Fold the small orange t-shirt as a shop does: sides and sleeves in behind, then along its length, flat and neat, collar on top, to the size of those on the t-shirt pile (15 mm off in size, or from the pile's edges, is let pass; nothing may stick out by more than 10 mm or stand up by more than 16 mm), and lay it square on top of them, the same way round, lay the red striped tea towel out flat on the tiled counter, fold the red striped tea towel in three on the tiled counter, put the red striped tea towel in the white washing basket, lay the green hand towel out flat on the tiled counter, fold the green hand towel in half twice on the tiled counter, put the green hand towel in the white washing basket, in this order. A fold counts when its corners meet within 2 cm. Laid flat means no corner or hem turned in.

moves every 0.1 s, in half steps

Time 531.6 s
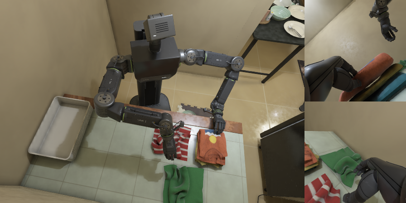C562 R531724295517598502510500401056t512505605i517573605m504573605r490575602l477575592e447675337 L601746327480538409508593537000t512467605i517454606m501456607r489461602l477460592e634707430

hold
hold
L498498506t504470485
L499500508t503480491i500511495m503505496r500495501l499495501
L500500511t501500498i501496499m502492499r498484501l497485502
L500500511t500515500i500485499m501485499r500478501l499476500
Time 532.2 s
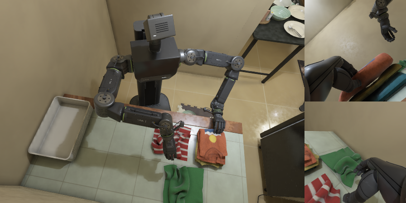C562 R531724295517598502510500401056t512505605i517573605m504573605r490575602l477575592e447675337 L601747328480538410508593537004t513468604i518450606m502451606r488451603l475450594e634707431

L500500511t500519500i500484499m501487498r501485500l500483499
L501500513m501488499r502492499l502492499
L501498513t500506500i500496500m501494500r501496499l502496499
L500498515
L500498515
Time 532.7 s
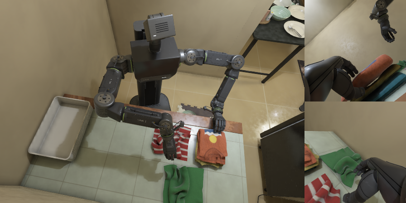C562 R531724295517598502510500401056t512505605i517573605m504573605r490575602l477575592e447675337 L601747331480538410508593537035t513484604i518437605m503437605r490438602l477436592e634706432

L500498515r500499500l500499500
L500496515
L500496515
L500496515
L501496513
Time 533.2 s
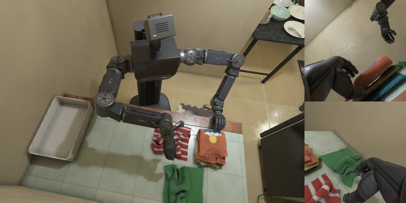C562 R531724295517598502510500401056t512505605i517573605m504573605r490575602l477575592e447675337 L602747334480538410507593537035t513484604i518437605m503437605r490437602l477435592e634704434

L499494513
L499494513
L499494513
L500494511
L499496508
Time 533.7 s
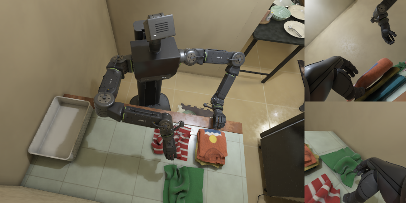C562 R531724295517598502510500401056t512505605i517573605m504573605r490575602l477575592e447675337 L602746336480538410508593537035t513484604i518437605m503437605r490437602l477435592e634703436

hold
hold
hold
R504500500t500505500i500495500m500494500r500494500l500495500 L501484503505500498500t500497500i500501500m500501500r500502500l500502500
R513500499501502498500t500510500i500489500m500489500r500488500l500489500 L504470506512500497500t501488498i500506499m500504499
R521500496503504499500t500511500i500489500m500489500r500488500l500489500 L508458506519500495500t500497500i500502500m500501500
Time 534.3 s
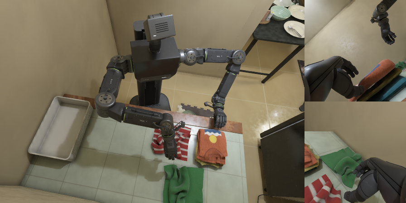C562 R532724295518598502510500401046t512509605i517568606m504568606r490569602l477569592e448675337 L602744336480540411508591540029t513480604i518439605m503438605r490438602l477436592e634700437

R524500495503504497500t500509500i500495500m500495500r500495500l500497500 L509454504524500495500t501489498i500507499m500504499
R527502494503504497500t500503500i500497500m500497500r500497500l500498500 L510452502526498496500t500505501i500499500m500500501
R528502495503504497500t500499500 L508452501528498495500
R531502494503506497500t501506498i500494499m500496499 L509458499528498495500t499507501m500499500
R533502494503506497500t500502500i500499500m500499500 L510464498531500494500
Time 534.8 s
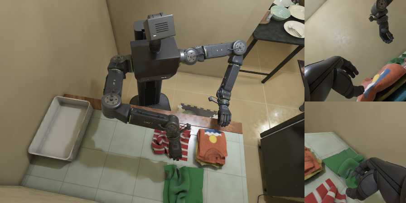C562 R539724293519598505506503400028t513519604i517559605m504560605r490561602l477563592e455677337 L605735337483559421511581558029t513481604i518440605m503440605r490439602l477437592e633691446

R534504493503506497500 L511472489533500494500
R535504493503506497500 L512476483533498494500
R533506494504506495500m500501500 L509482473533498494500
R531506494504508495500 L506484470530500496500
R528506495504506495500 L503484467528500497500
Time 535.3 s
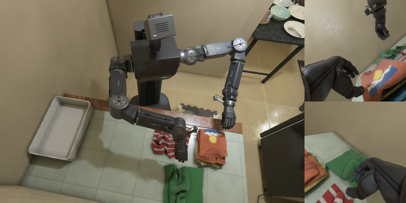C562 R547726292522597507502507400030t513518605i517560605m504561605r490561602l477563592e463679337 L608731332487577438513564576029t513482604i518440605m503440605r490439602l477437592e633688446

R526504496503506497500 L499486467524500499500
R522502499503506497500 L499488467522500499500
R522504499503506497500e534500506 L496488463520500498500
R526506496503506497500e538504508 L495488450525500498500
R530506496503508497500 L492490438530500496500
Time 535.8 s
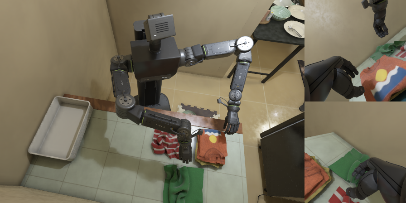C562 R553727291524597509498510401030t513518605i517560605m504561605r490561602l477563592e470680338 L610730324488587453514549586029t513482604i518440605m503440605r490439602l477437592e632675434

R535508495506510496500 L489490428535500495500
R537510494506510496500 L488492425537500496500
R537510496506508496500 L489492428537500496500
R536510498504508495500 L492494433535498495500e418428376
R535512500503508497500 L494496439532498496500e412444380
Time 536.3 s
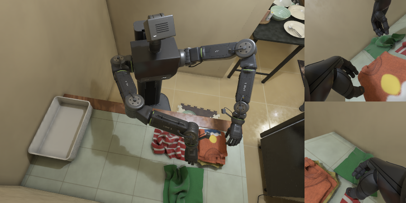C562 R561729289527596512492515401030t513518605i517560605m504561605r490561602l477563592e480683340 L608729310491597478515523596029t512482604i518440605m503440605r490439602l477437592e620654407

R535512500503506497500 L493500440532498496500e415464388
R534512502503506497500 L492504442532498496500e435496403
R532512501503506497500 L491508444532498496500e463526419
R532514503503506499500 L494512447530496496500e483546432
R530514502503506499500 L497514451528496495500e494560439
